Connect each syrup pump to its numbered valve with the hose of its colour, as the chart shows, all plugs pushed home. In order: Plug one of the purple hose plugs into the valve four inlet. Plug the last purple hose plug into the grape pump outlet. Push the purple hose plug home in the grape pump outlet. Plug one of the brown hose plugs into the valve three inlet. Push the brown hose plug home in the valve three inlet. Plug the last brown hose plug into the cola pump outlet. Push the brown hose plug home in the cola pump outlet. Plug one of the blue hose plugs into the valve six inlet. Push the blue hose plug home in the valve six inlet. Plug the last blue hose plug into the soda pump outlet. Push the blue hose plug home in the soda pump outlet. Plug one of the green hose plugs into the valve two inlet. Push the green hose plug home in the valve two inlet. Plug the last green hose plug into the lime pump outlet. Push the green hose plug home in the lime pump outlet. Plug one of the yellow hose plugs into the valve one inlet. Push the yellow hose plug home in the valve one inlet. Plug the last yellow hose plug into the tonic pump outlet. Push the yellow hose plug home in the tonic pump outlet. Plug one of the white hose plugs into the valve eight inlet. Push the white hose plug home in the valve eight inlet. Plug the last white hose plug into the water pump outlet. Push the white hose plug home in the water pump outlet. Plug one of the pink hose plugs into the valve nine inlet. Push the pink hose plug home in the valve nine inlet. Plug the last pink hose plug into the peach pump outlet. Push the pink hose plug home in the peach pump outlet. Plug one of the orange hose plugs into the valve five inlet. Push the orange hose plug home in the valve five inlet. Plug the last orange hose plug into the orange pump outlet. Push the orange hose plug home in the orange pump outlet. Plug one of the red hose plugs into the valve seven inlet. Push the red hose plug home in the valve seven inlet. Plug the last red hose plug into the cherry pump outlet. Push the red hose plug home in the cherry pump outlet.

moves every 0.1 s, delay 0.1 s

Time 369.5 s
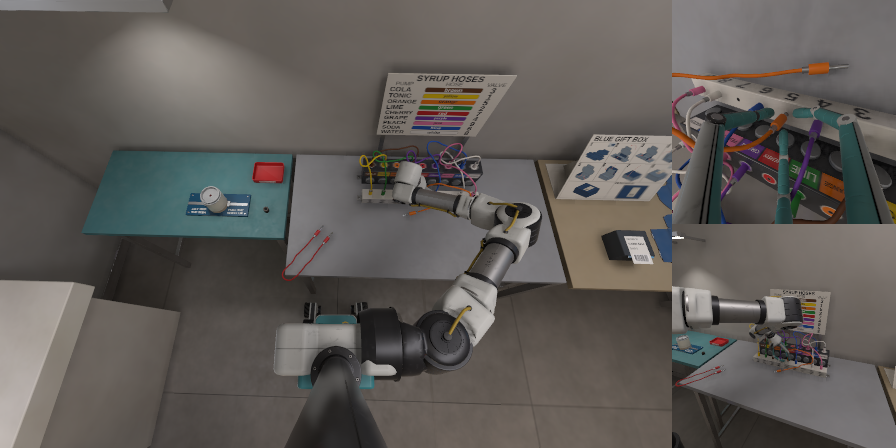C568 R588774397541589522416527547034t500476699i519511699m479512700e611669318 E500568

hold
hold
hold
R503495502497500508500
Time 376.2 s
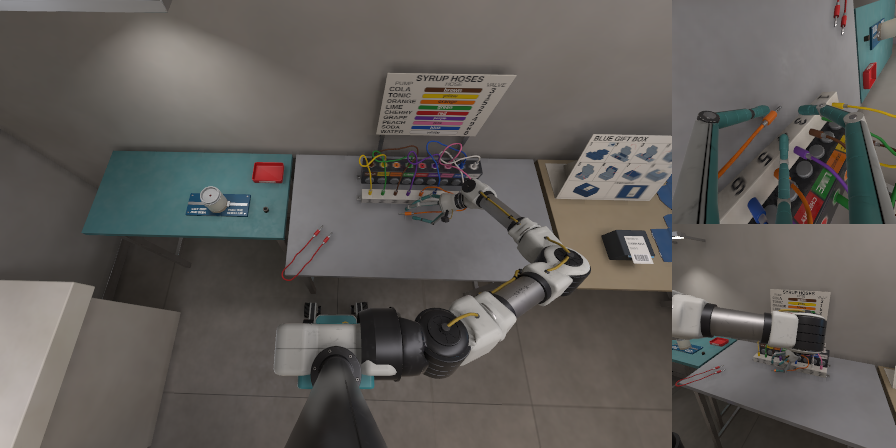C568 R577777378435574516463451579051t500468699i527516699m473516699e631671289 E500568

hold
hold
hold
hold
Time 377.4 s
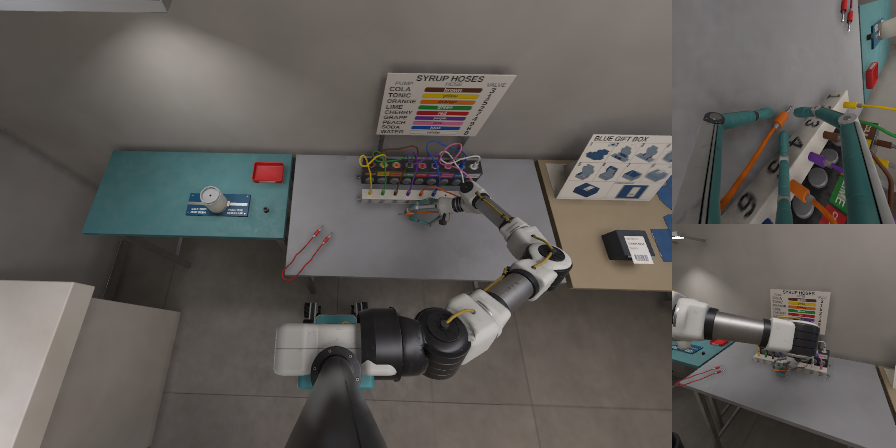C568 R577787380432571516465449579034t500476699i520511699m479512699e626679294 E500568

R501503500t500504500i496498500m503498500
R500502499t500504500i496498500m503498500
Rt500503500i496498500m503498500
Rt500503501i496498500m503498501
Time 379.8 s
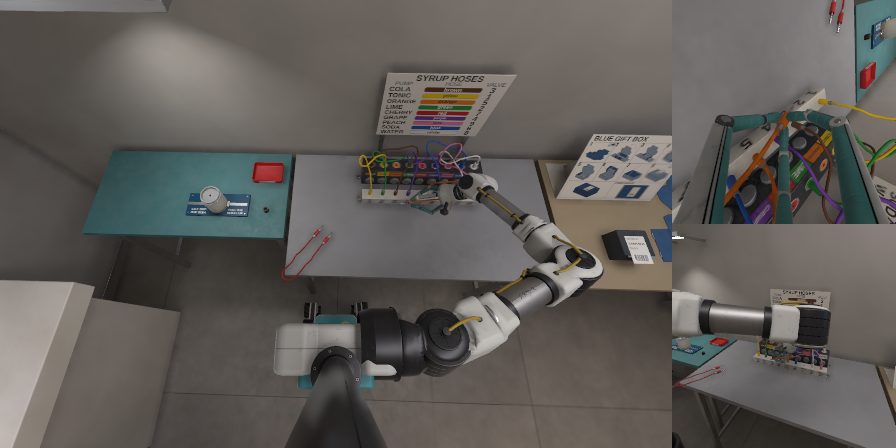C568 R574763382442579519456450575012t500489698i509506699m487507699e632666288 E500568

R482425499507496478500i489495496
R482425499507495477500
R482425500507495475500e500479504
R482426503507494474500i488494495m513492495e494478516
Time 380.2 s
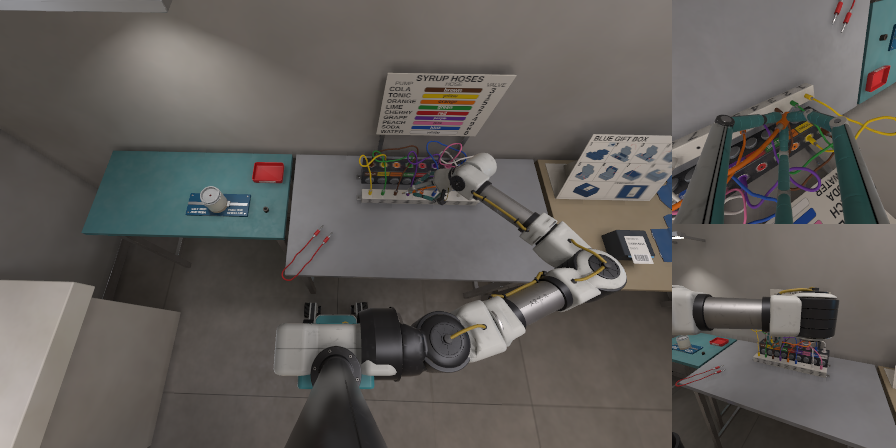C568 R570739383462590523441457568012t500489698i509506699m487507699e635657283 E500568

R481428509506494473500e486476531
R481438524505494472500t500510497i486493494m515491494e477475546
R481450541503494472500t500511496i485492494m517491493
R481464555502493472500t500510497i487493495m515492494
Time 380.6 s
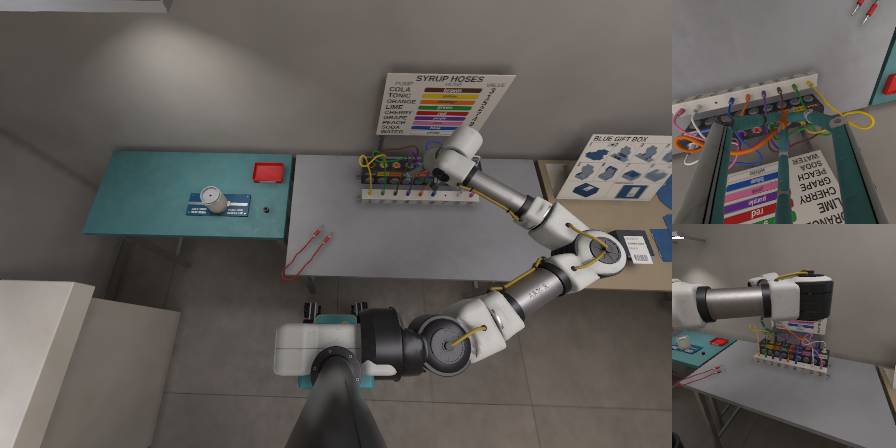C568 R567717388489595528425473561012t500489698i508506698m487507699e631650293 E500568

R482473564501493473500t500508498i490495497m513493496
R483480567501494474500t500509497i488494495m515492494
R484485567500494475500t500511496i486492494m517491493e434486561
R485502561500495476500t500512495i485491493m519490492e434492553
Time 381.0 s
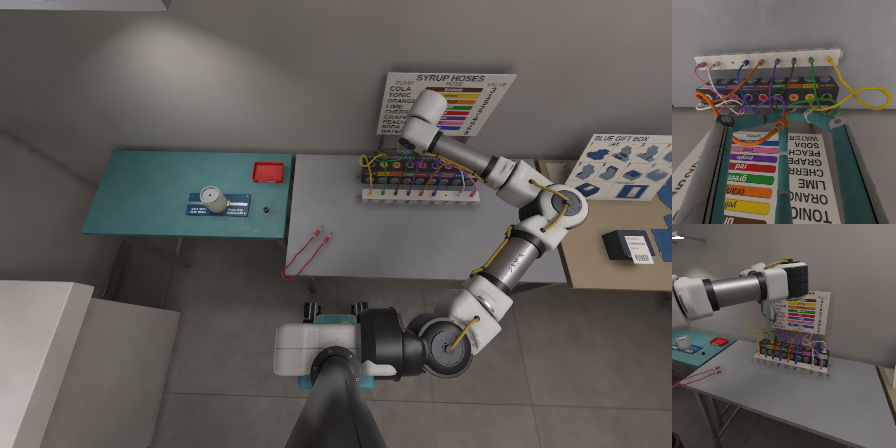C568 R563708409516594529416497555012t500489699i508506698m486507699e614642315 E500568

R487521552500495478500i485491494
R491544534500496480500t500512496
R494560517500496483500
R497568504500497488500
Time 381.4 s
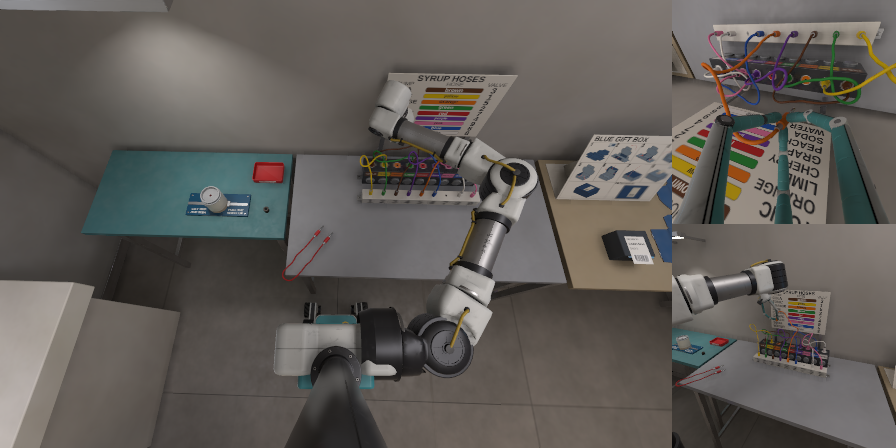C568 R562716425537588529416519550011t500489698i508506698m486507699e594642331 E500568

R499568499500498493500t500507498i491494497m514494495e485534510
R500560498e490529505
R499552498
R499540499i491494496
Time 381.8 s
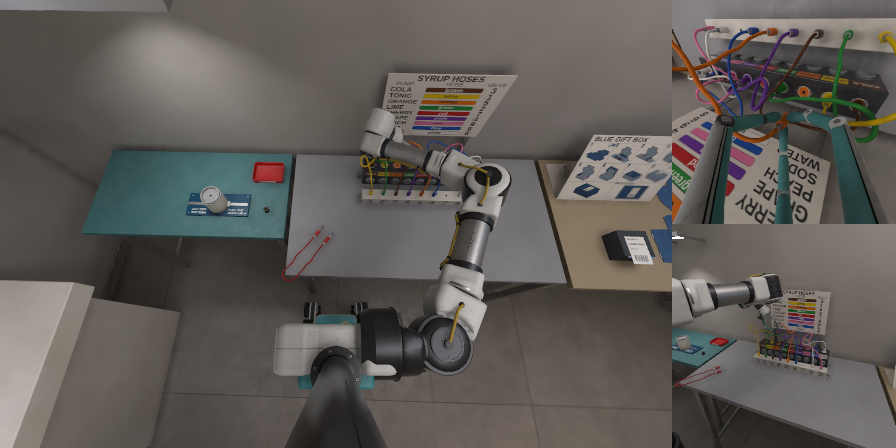C568 R562740426544585529417526549012t500489699i508506699m487507699e587655335 E500568

R499530498
R499517499t500509497i489493495m512494496
hold
hold
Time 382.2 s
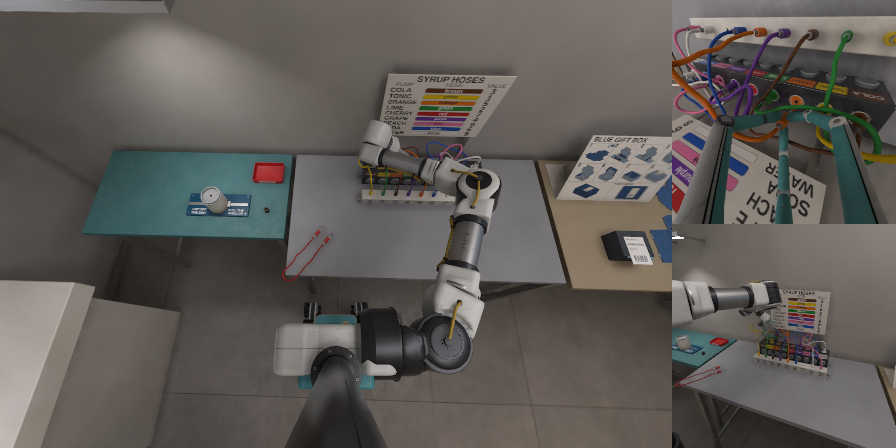C568 R562748426544585529417526548011t500489699i508506699m487507699e586660336 E500568

hold
hold
R499499498
hold
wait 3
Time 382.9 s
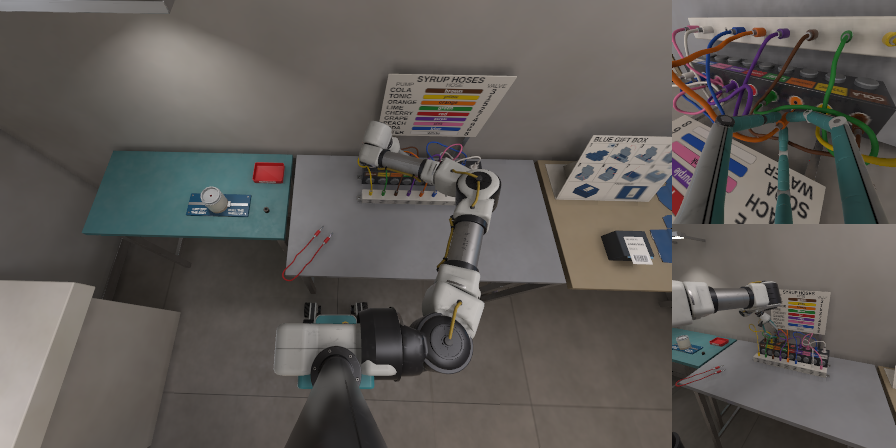C568 R562749426544585529417526548011t500489699i508505699m487507699e586660336 E500568

hold
R500501500499500500500
R501504500497500500500
R502506501495500500500
R503507501495500500500
R502507500496500500500
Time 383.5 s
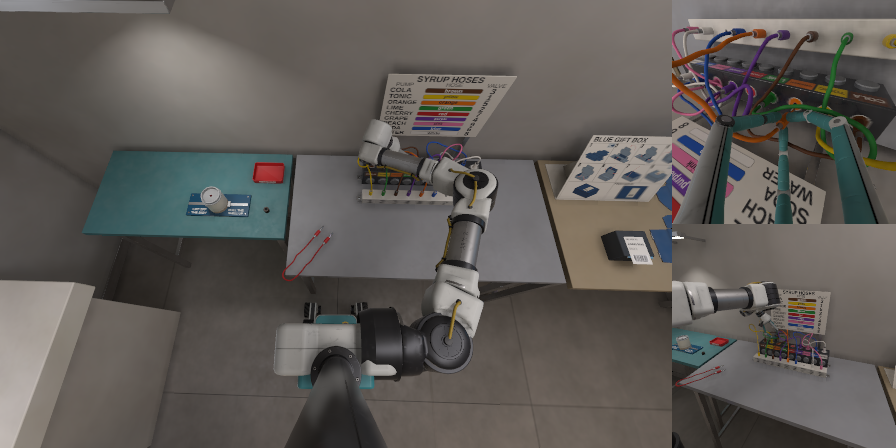C568 R563751426543586525417528547011t500489699i508506699m487507699e584661337 E500568

R502507499
R501507499t500509497i489493495m514493495
R500507499t500511496i487491494m515492494
Rt500512496i485490494m517491494
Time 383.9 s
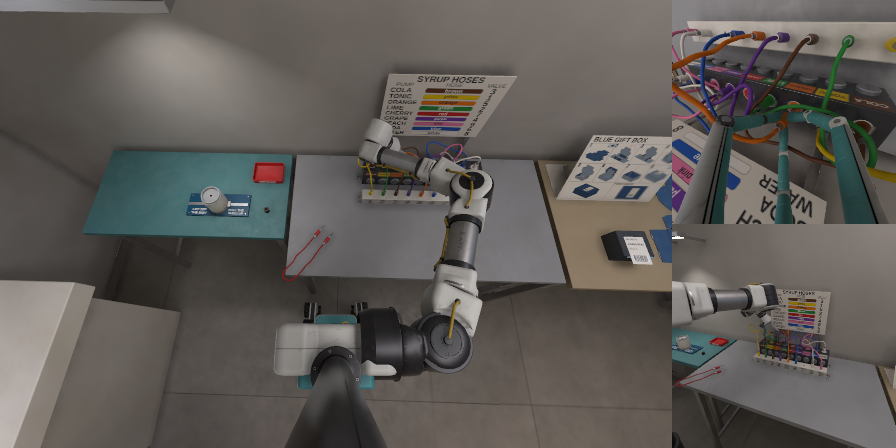C568 R563753426543587524417529547011t500489698i508506699m487507699e583662337 E500568

Rt500513496i484490493m518490493
hold
hold
R500504499t500515494i481488491m521489491
R500507499t500517493i479487490m524487490
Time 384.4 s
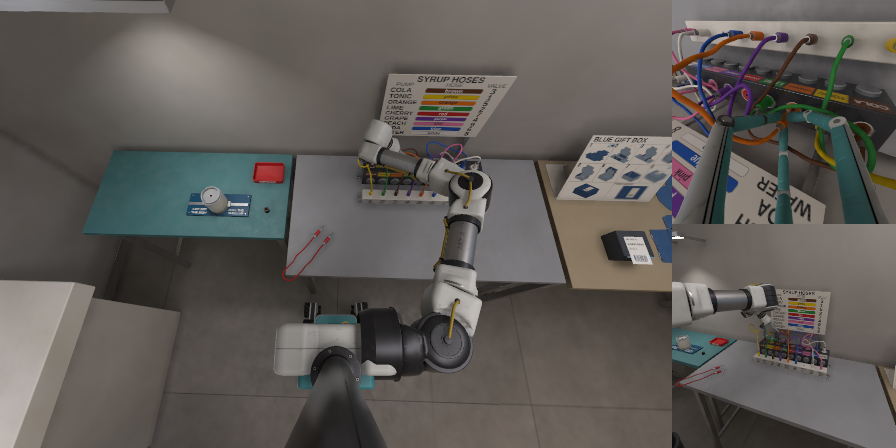C568 R563754426543587524417529547011t500490698i508506699m487507699e583663337 E500568

R500510499i478487490
R500510499
R500509499
hold
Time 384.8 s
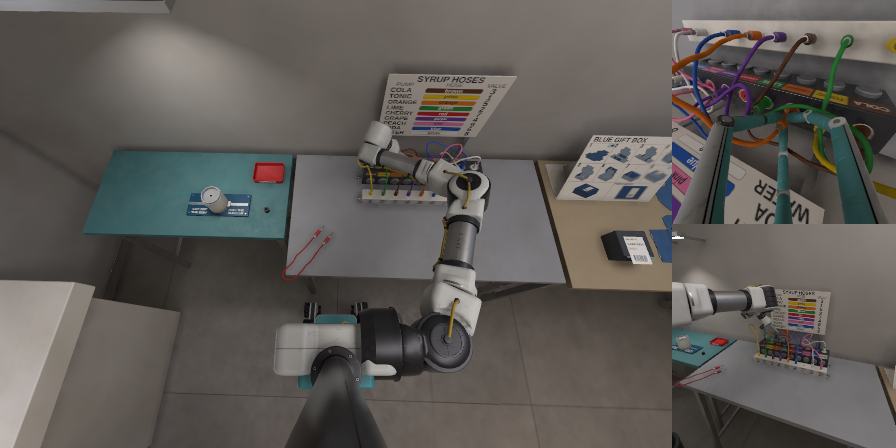C568 R563756427543587524417529547010t500490698i507505698m486506699e582664338 E500568

hold
hold
hold
hold
R501501499
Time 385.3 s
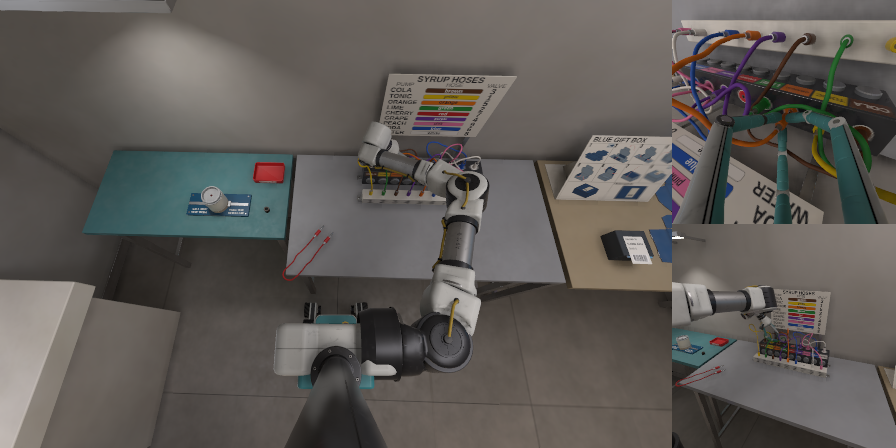C568 R563756427544587524417529547010t500490698i507505698m485505699e582665338 E500568

R501498499
R501497499
hold
hold
hold
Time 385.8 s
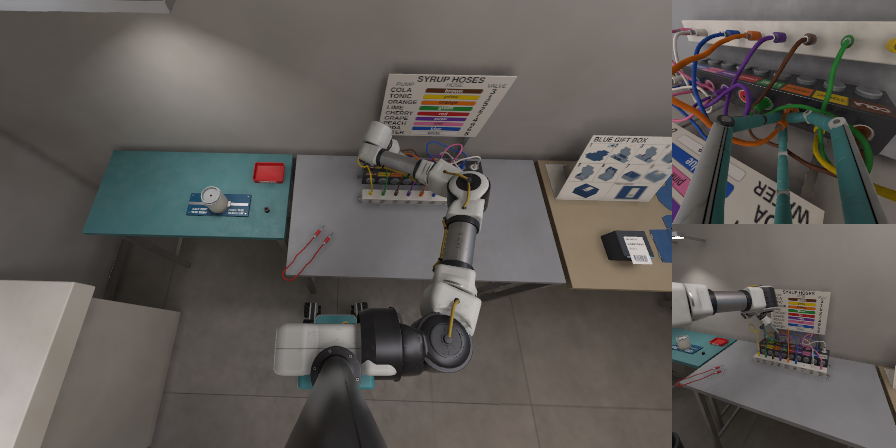C568 R563756426543587524416529547010t500490698i507506698m486506699e582664337 E500568

hold
hold
R500499499t500515495i482488491m523489491
R499499500500500501500t500505498i492494496m513495495
R501499501498500506500t500495501i505501500m502501499
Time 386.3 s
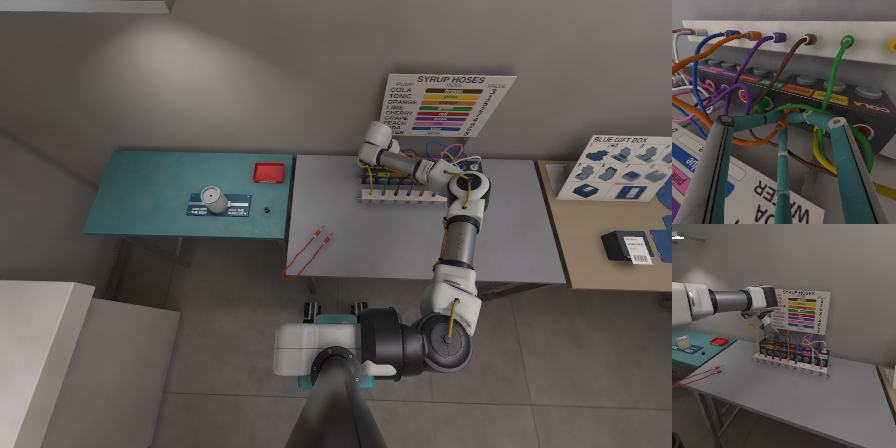C568 R563756426543587523416529547011t500490698i507506698m486506699e582664337 E500568

R503499502495500511500t500491501i509504501m498503500
R505499503493501516500t500491502i510505502m498504501
R505499503492501518500t500492502i510505502m498503501e506498499
R506499504492501518500t500494501i507504501
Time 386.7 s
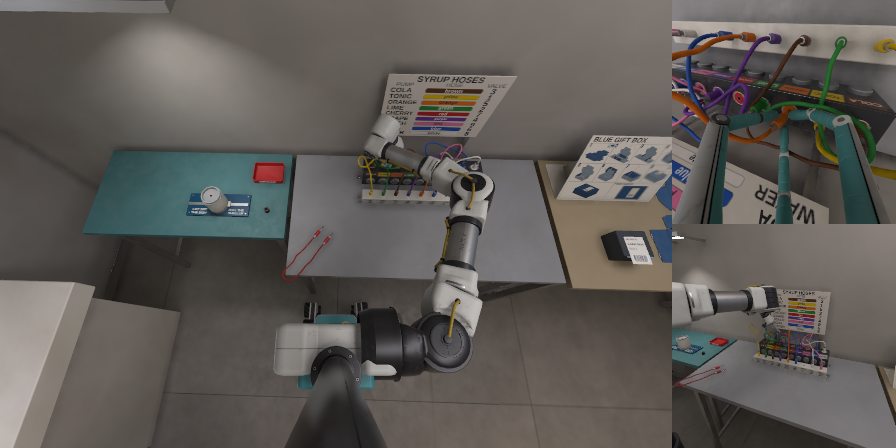C568 R563756427530594517413520546024t500482699i516509700m484510700e585664336 E500568

R505499504493500518500t500496501
R504499502495500513500m498500500
Ri498499500
Ri497498500
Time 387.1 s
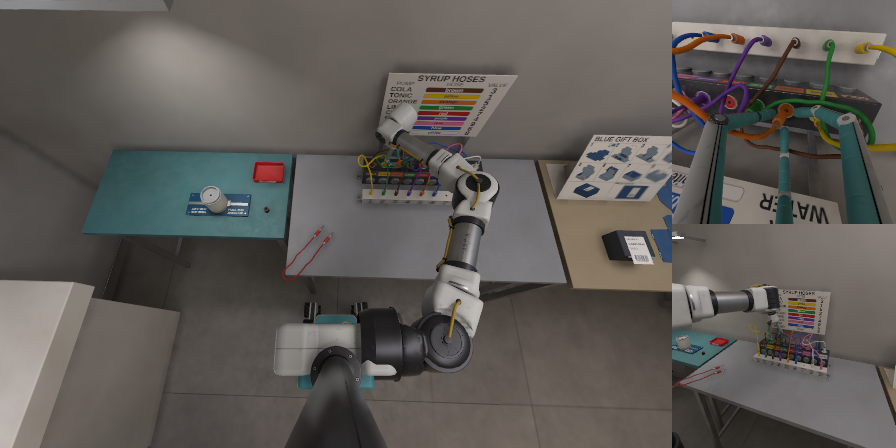C568 R564756427516598510411509545029t500480700i520512700m484510700e586663336 E500568

Rm499499500
hold
Rt500499500
hold
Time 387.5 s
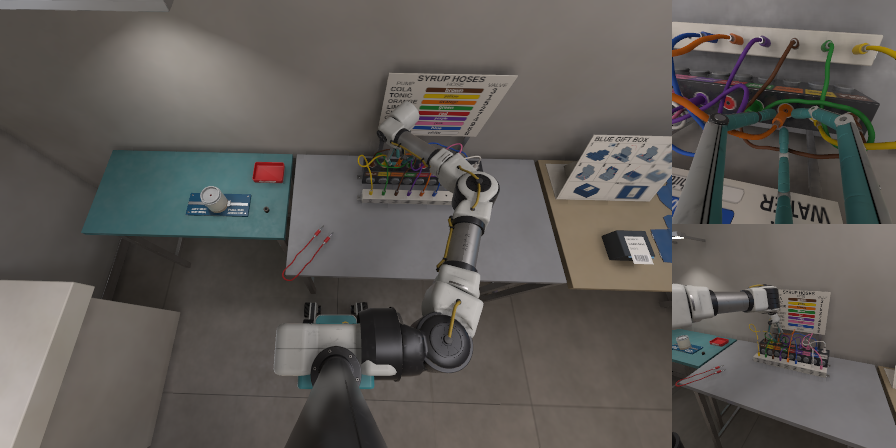C568 R564756427514598510411509545027t500480700i517510700m483510699e586663336 E500568

hold
R505497497503500506500t500499501i499500500
R508494496505500511500
R509494495505500511500
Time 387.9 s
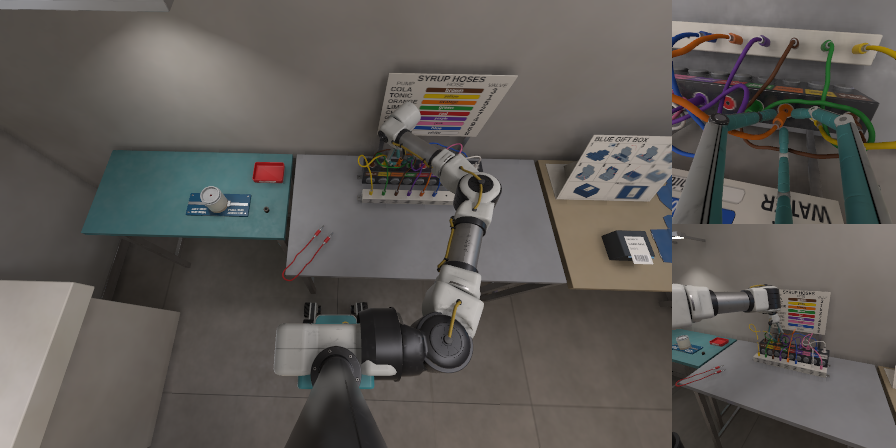C568 R564755427512599511411506545026t500481700i517510700m483509699e587663335 E500568

Rm500500501
Rm501500500
hold
Rt500496501
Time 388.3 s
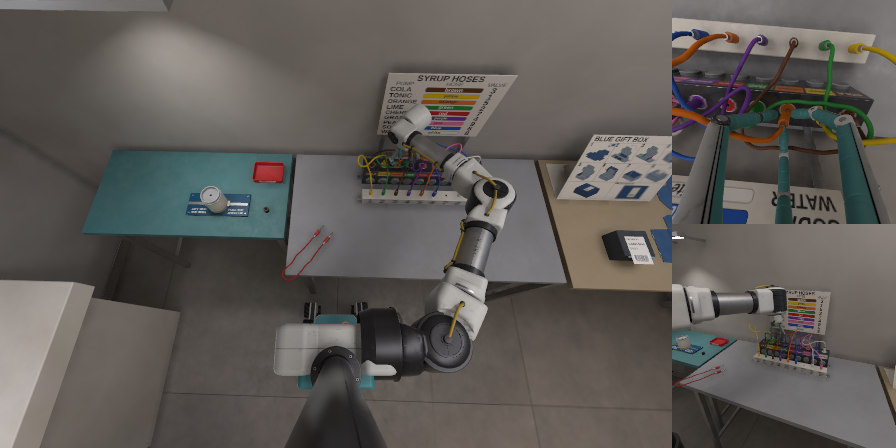C568 R565754427504599515411497545024t500483699i516510700m484509700e594663331 E500568

hold
hold
Rt500504500i495497500m504498500
Rt500505500
Rt500505500i495497500m504498500
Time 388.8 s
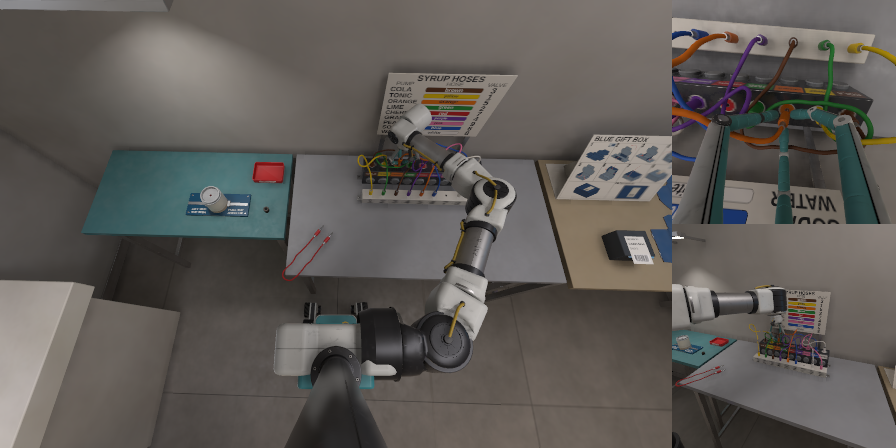C568 R565754427504599515411497545018t500486699i514508700m486508699e594663331 E500568

Rt500500501i495497499m504497500
Rt500498500i499499499m504497500
Rt500503499i495497498m504497498
Rt500508497i489494496m509495496
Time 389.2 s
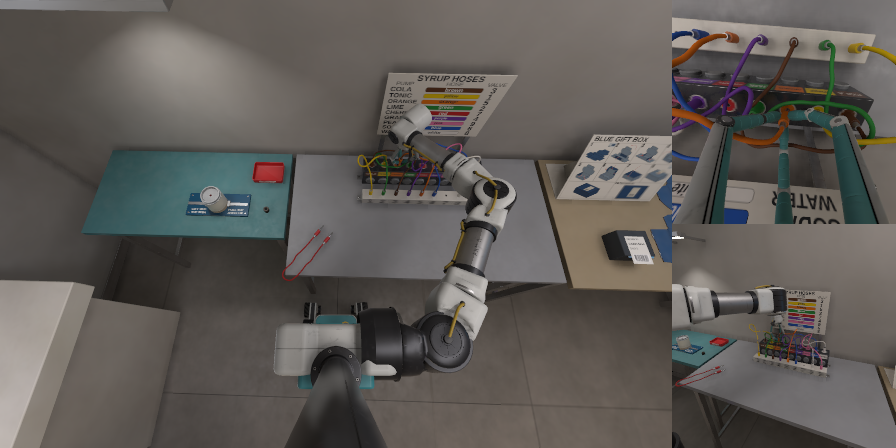C568 R565754427504599515411497545013t500488699i512507700m489506700e594663331 E500568

Rt500512496i484491494m514492494
hold
hold
hold
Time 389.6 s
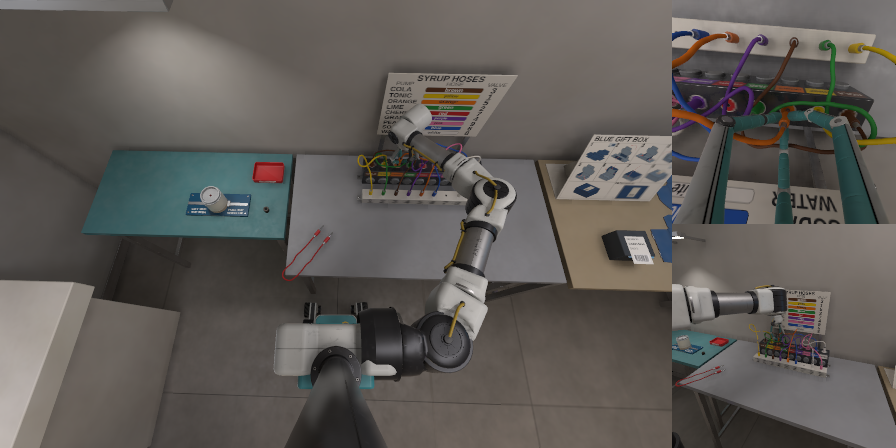C568 R565754427504599515411497545011t500490698i511507700m489506699e594663331 E500568

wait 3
R498499499499500497500
R496500500499500494500
R494500500498500492500
R493500500499500491500
R495500500499500493500
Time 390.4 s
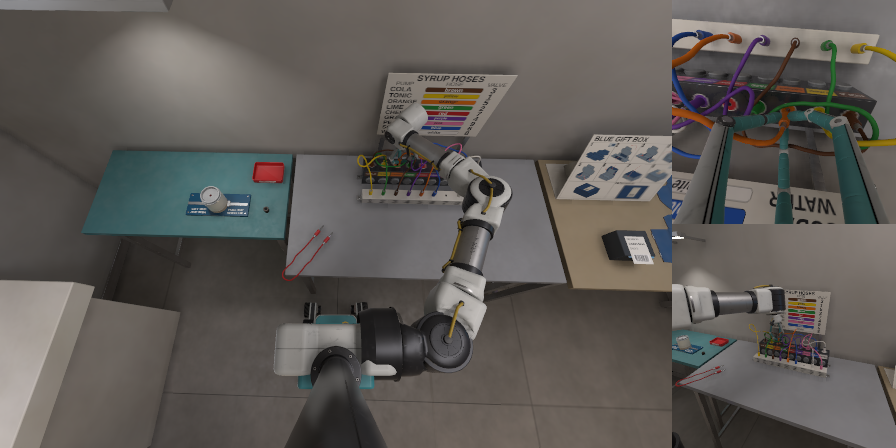C568 R564754427510599513411503545011t500490698i511507700m489506699e590662334 E500568

R497500499
hold
hold
hold
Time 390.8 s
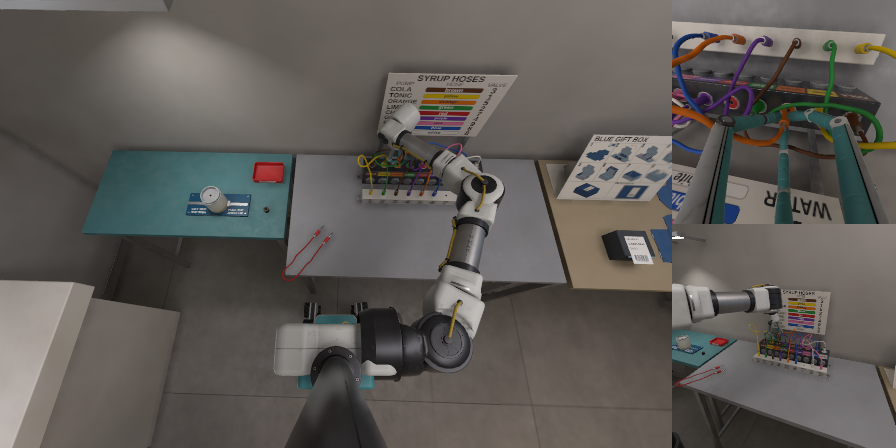C568 R564754427515598512411508545011t500490698i511507700m489506699e588662335 E500568

hold
Rt500513496i482488492m517491493
Rt500521492i472483486m527485487
Rt500524490i467480483m531482484
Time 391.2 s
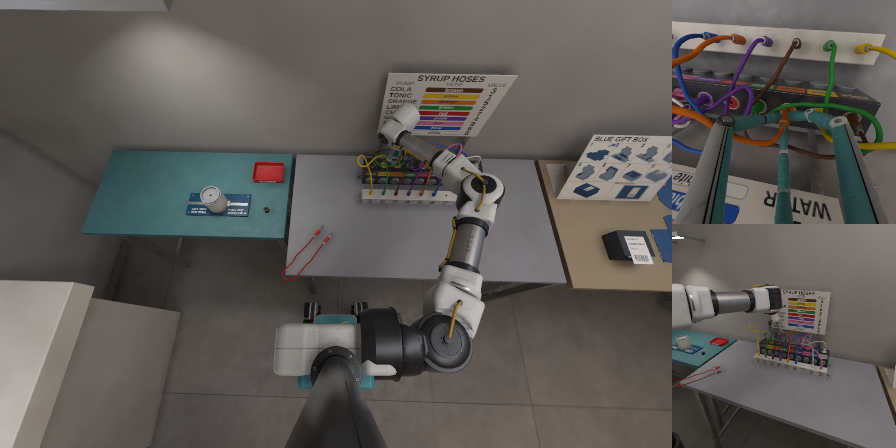C568 R564755427515598512411508545010t500490699i510507699m489506699e588662335 E500568

hold
R499502499t500524490
R499505499m531483484
R499508499
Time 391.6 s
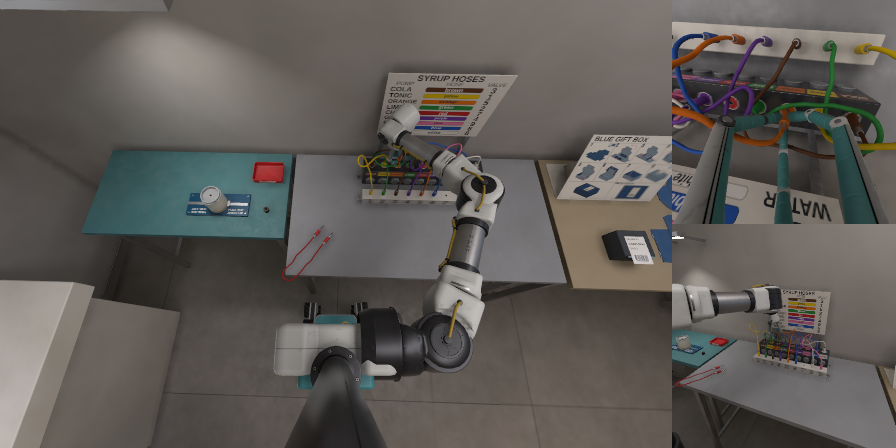C568 R564755427515598512411508545009t500491698i510507699m490505699e588663335 E500568

R499509499
R499509499
hold
hold
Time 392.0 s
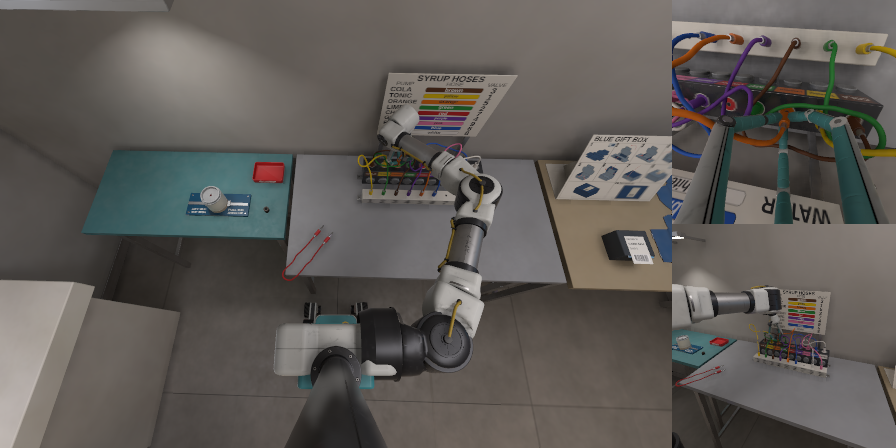C568 R564757427515598512411508545009t500491698i510507699m490505699e587664335 E500568

hold
R500507499t500527488i464478480m535481481
R500511499i464477479m536481480
R499515499
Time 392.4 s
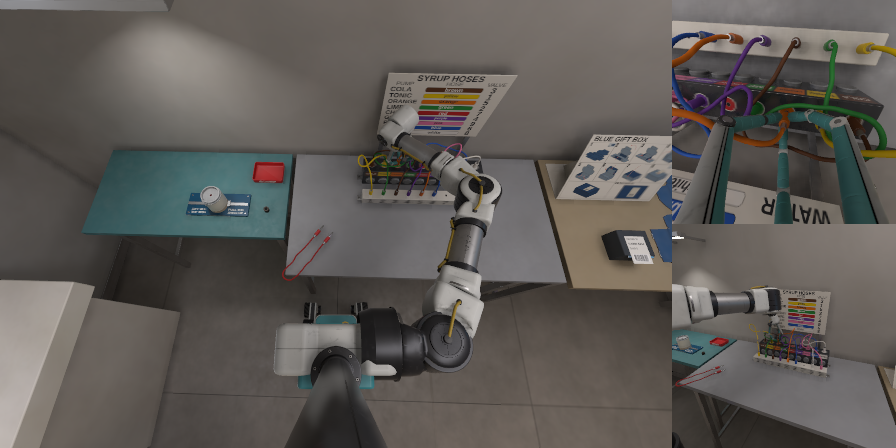C568 R564757428515598512411508545009t500491698i509507699m490504699e587664335 E500568

R499517499t500527488
hold
R500515499
hold
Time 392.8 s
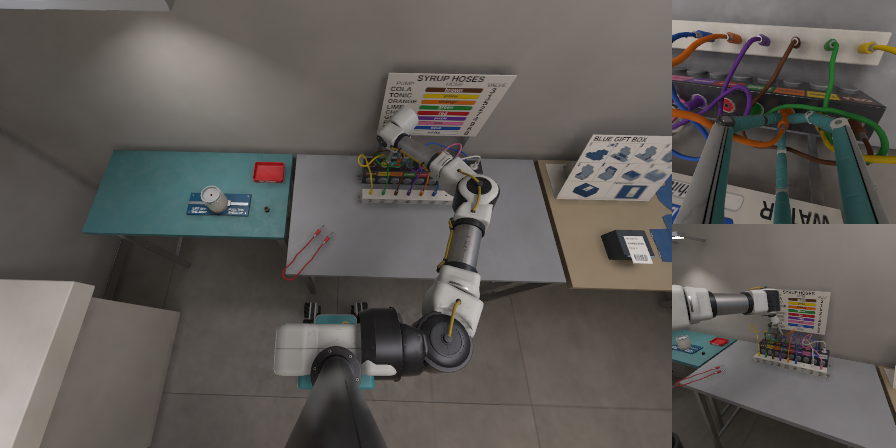C568 R564759429515598513411508545009t500491698i507509698m488502699e587666337 E500568

hold
hold
R499508500
hold
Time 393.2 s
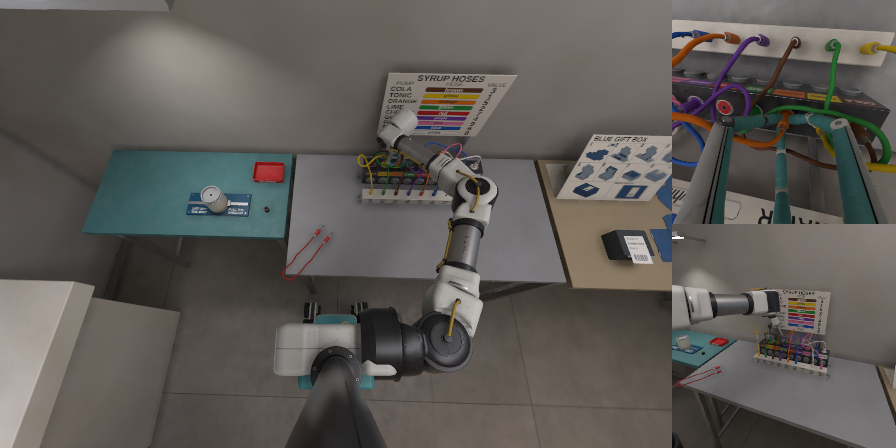C568 R564760428515598512411508545009t500492697i506509698m488501699e587666336 E500568

R499508500
hold
hold
R499508500t500534483i459470473m546479472e498498501
Rt500536482i457469471m548478470e497492502
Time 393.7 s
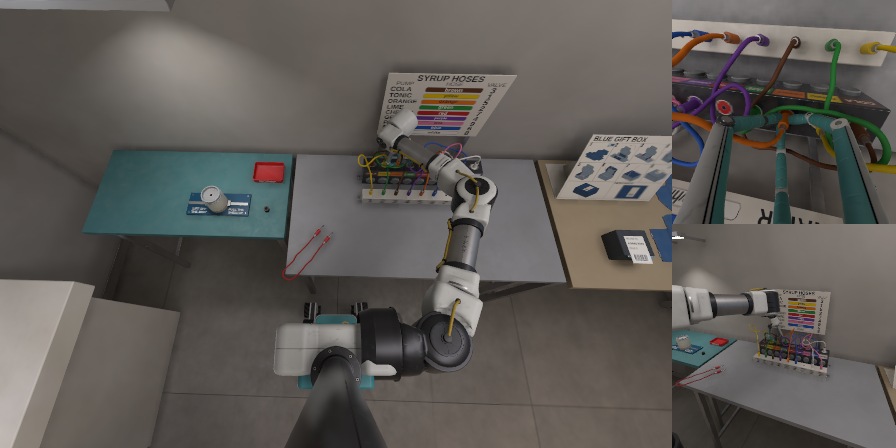C568 R564760428515598512411508545009t500491697i506509698m488501699e586666337 E500568

Rm549478470e496489503
R499507500t500535483i458470472m547479471
R499503501t500520491i473478484m532487483
R499499501t500494500i501495498m504503497
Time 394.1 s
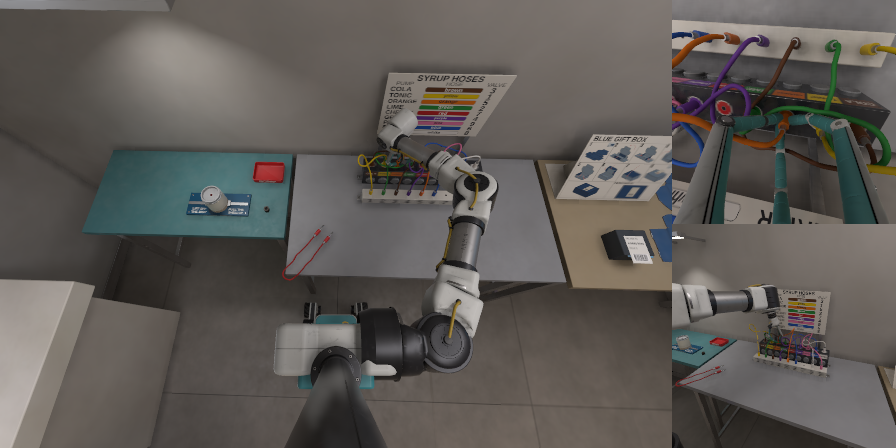C568 R564760428515598512411508545008t500492697i505510697m488499698e586662338 E500568

R499497501t500477503i520506502m486514501
R500495500t500475503i524507502m483516501
R500493498t500477502i524509502m483517502
R500490497t500485501i516506501m489511501
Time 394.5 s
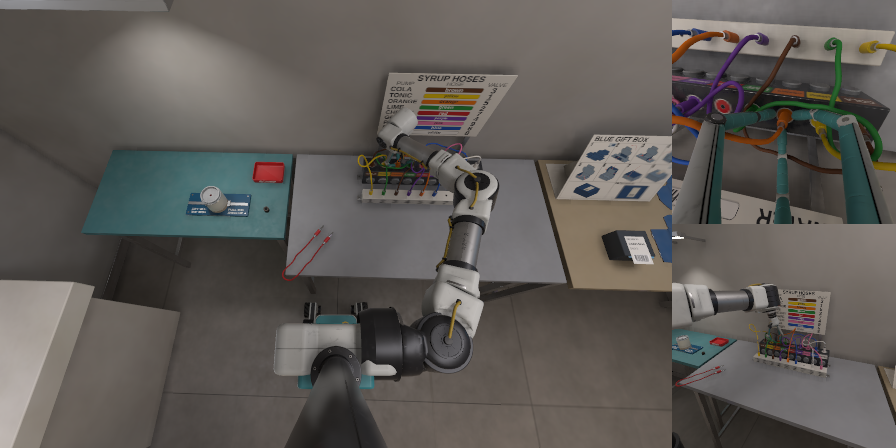C568 R564760427515598512411508545037t500475699i520513699m477511699e586661336 E500568

R500484497t500489501m494508501
R499476498t500501500i496498499m504498499
R498465497t500522495i471484492m528483492
R498454497t500537488i453474481m545472481e508476496
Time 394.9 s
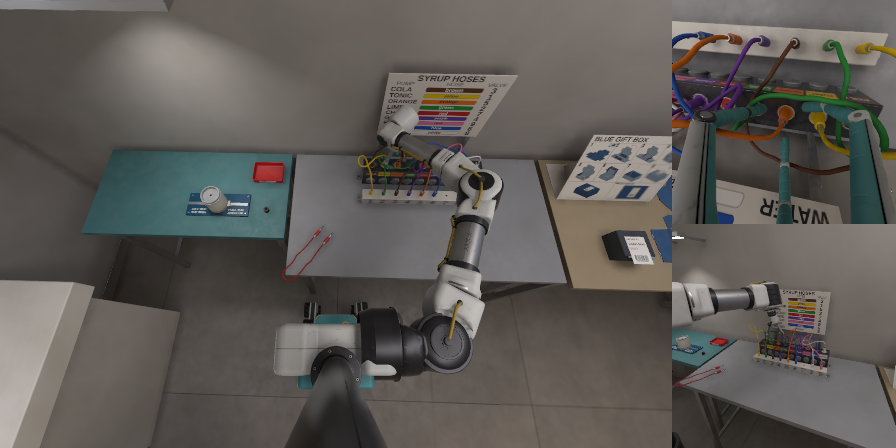C568 R564756427515598512411508545060t500464699i533517699m469519699e587659335 E500568

R498441496t500536487i456476480m543475480
R496432495t500477507i523514509m476513509
R495422494t500469509i526519510m472515509
R495421492t500472507i524517508m476513507e504465495
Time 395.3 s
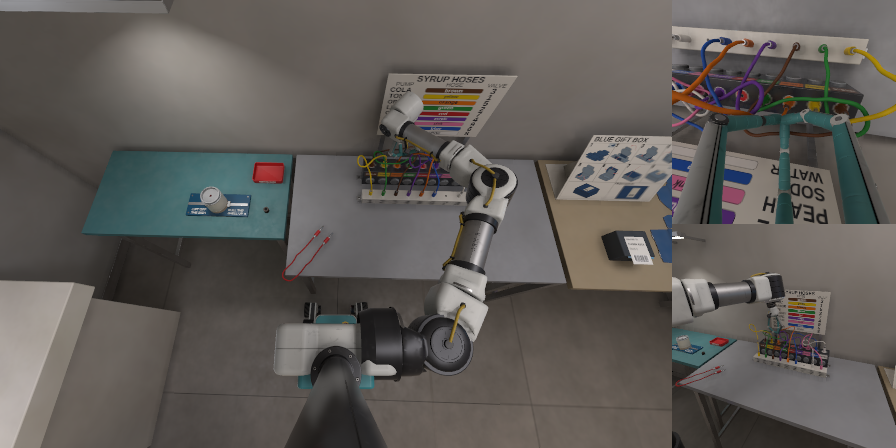C568 R563737426515598513411508545020t500479697i512505695m488508696e591648333 E500568

R495419492t500496500m493504501e501462495
R493420489501502500500t500505499e502462493
R489424479503508501500t500505499e510464487
R483435465506513501500t500503500
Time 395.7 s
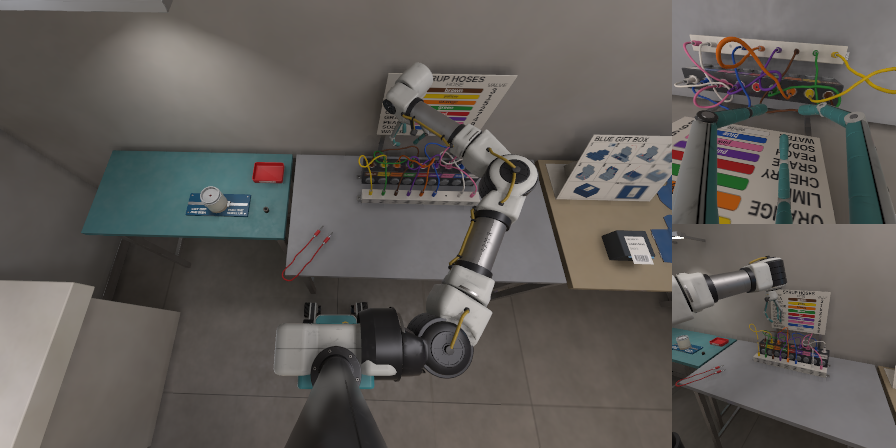C568 R561710423515598514412507546053t500466700i528516699m472516700e593634330 E500568

R478457448508519502500
R473481434510522502500
R471500426511525503500e535496472
R469510424512527504500e531500475
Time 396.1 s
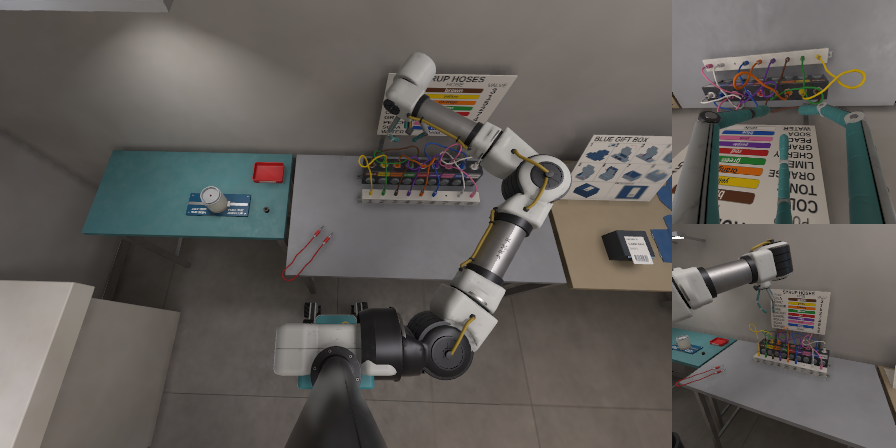C568 R556697410516597519421501562051t500468700i528516699m472516700e601629324 E500568

R467516424513529506500e524503480
R464520426513529507500e517506487
R461525431513528508500e505508497
R458529439513526508500
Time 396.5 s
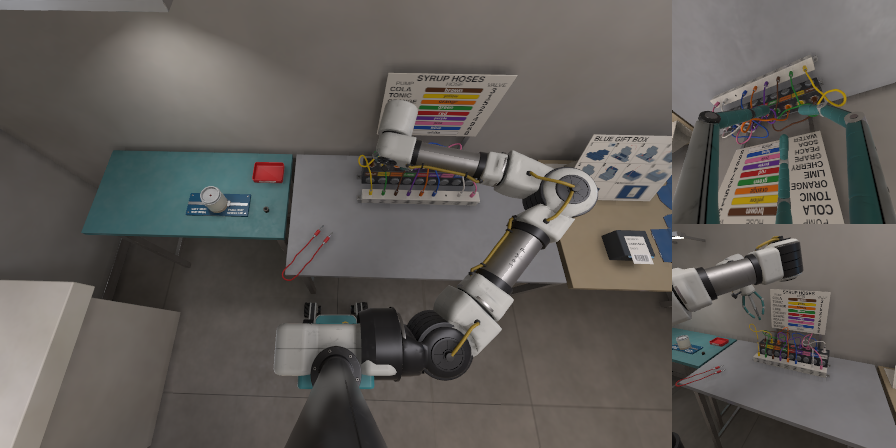C568 R545701386519594529445486582051t500468700i528516699m472516700e609629317 E500568

R456532450511523507500
R456532459509520507500e476508522
R461529465507516506500e476506521
R469524469506512505500
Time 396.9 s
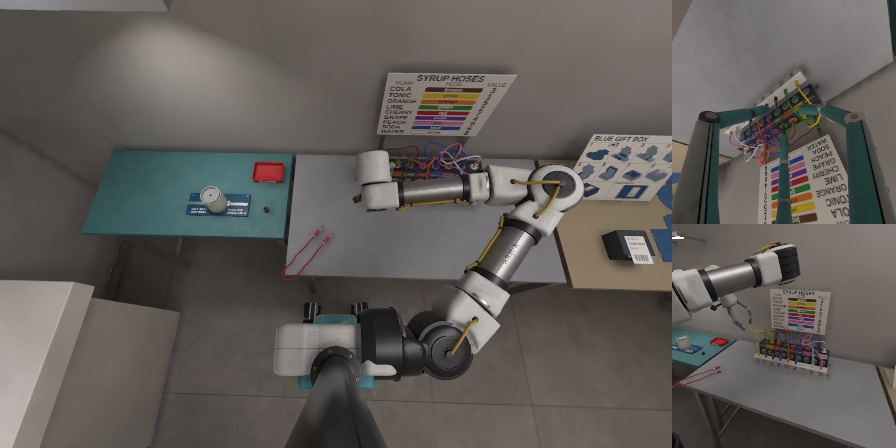C568 R530712368520591537473469591051t500468700i528516699m472516700e602632324 E500568

R481516475
R490509482502504502500
R496504487
R494503489500500500500e501515503
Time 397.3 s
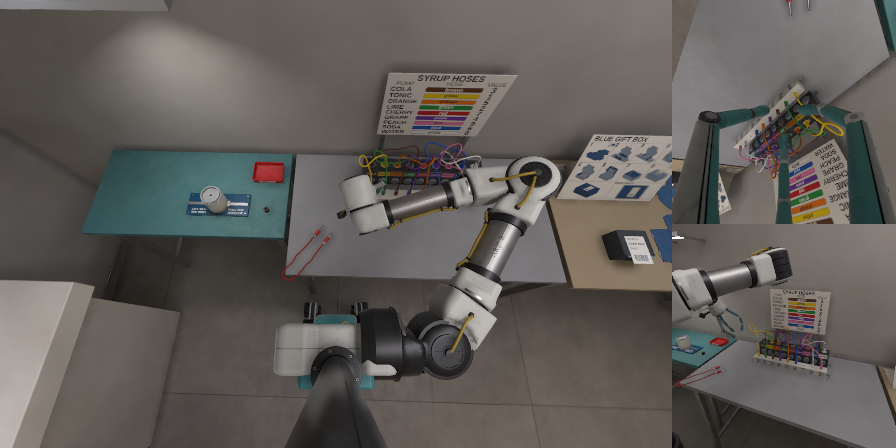C568 R524717361520590539481464591051t500468700i528516699m472516700e599634327 E500568

R488502489500498500500e502548507
R488502490501498500500
R496502492501501500500e503591501
R506501494500503500500e503604492
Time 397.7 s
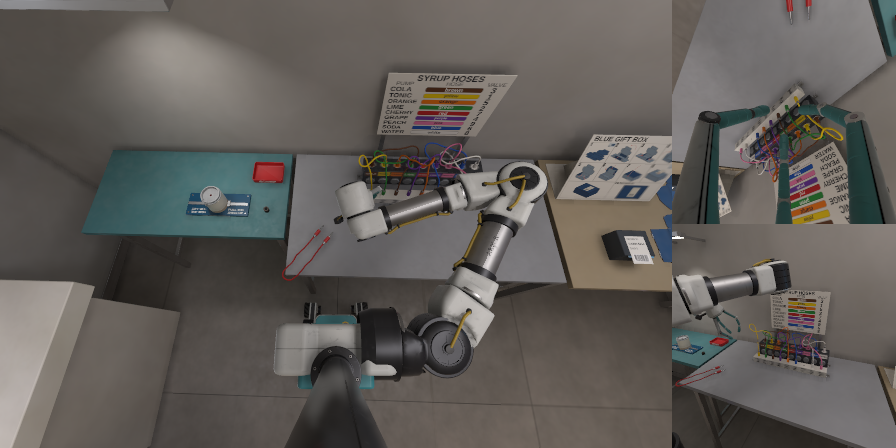C568 R521718357519590540481464591051t500468700i528516699m472516700e598648330 E500568

R508502495
R508502497500503499500
hold
hold
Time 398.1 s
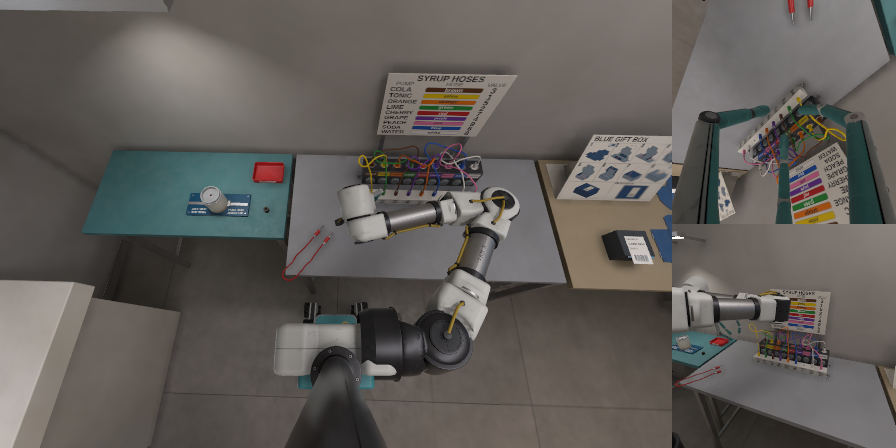C568 R523719356520590539483464592051t500468700i528516699m472516700e598669328 E500568

hold
R492505504502503502500e500495501
R483511512505505504500e494486506
R469520524508509506500e485477514
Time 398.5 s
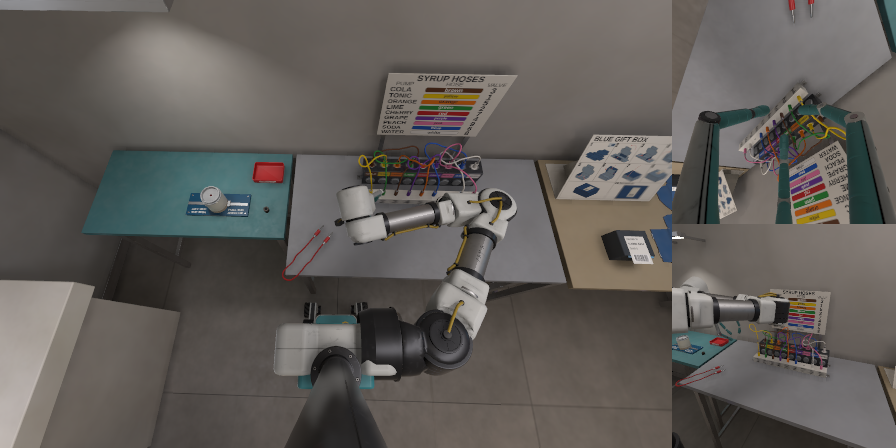C568 R523720356521590540484463592051t500468700i528516699m472516700e597670329 E500568

R460527533510513509500e474471519
R460531528512516511500e475489516
R465532516514517514500e479511509
R471531504515518516500e484529503
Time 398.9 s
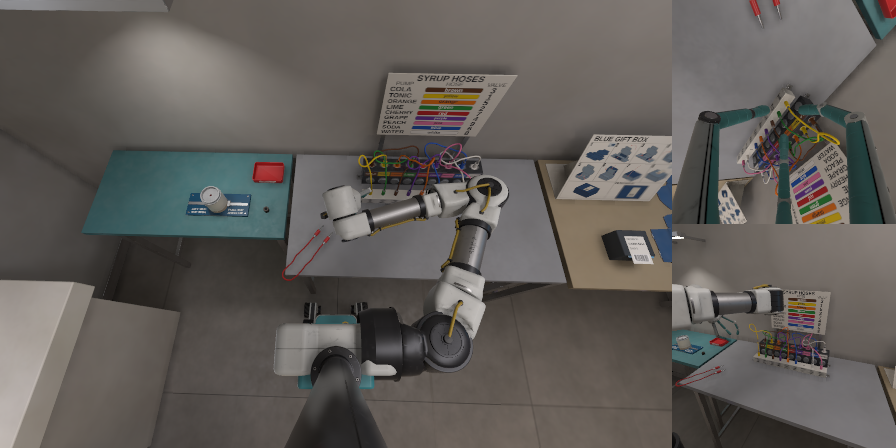C568 R511729367519586547503452588051t500468700i528516699m472516700e587664335 E500568

R475531497515518517500
R477531495515518517500
R478531493514517517500
R479531489514517518500
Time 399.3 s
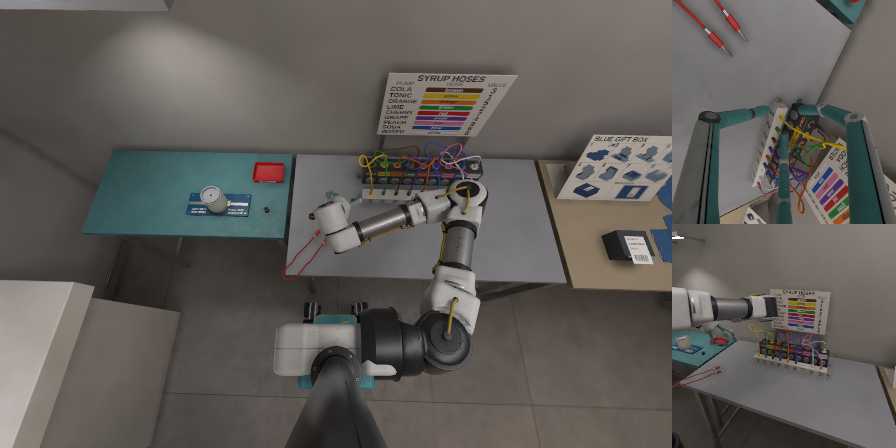C568 R503738368515581556527442577051t500468700i528516699m472516700e583674335 E500568

R480530486514516519500
R482530483513516519500
R485528482513516520500
R487527480513515520500e496550475
